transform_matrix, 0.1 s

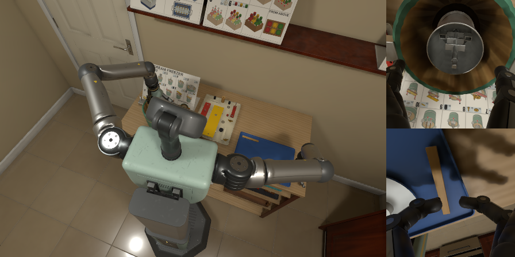R 372 -648 36, -4 -4 -100, -44 -90 6, 22, tips 0 -20 128, 23 103 129, 0 19 130, -23 102 130. L 556 265 234, 5 -6 -100, 12 99 -6, 126, tips 0 76 145, 23 -103 129, 0 -74 147, -23 -103 129. Base. Camera -242 -132 1327, 52 10 -85, 24 -97 3
right matrix: 0.897 -0.439 -0.041 0.372 -0.441 -0.896 -0.044 -0.648 -0.018 0.057 -0.998 0.036; gripper: 0.022; thumb: 0.000 -0.020 0.128; index: 0.023 0.103 0.129; middle: 0.000 0.019 0.130; ring: -0.023 0.102 0.130
left matrix: -0.992 0.118 0.050 0.556 0.115 0.992 -0.061 0.265 -0.057 -0.055 -0.997 0.234; gripper: 0.126; thumb: 0.000 0.076 0.145; index: 0.023 -0.103 0.129; middle: 0.000 -0.074 0.147; ring: -0.023 -0.103 0.129
base: 0.000 0.000 0.000

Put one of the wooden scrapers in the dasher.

right matrix: 0.922 -0.385 -0.036 0.373 -0.387 -0.921 -0.053 -0.655 -0.013 0.063 -0.998 0.033; gripper: 0.021; thumb: 0.000 -0.021 0.128; index: 0.023 0.102 0.129; ring: -0.023 0.102 0.129
left matrix: -0.992 0.118 0.049 0.556 0.114 0.992 -0.062 0.266 -0.056 -0.056 -0.997 0.233
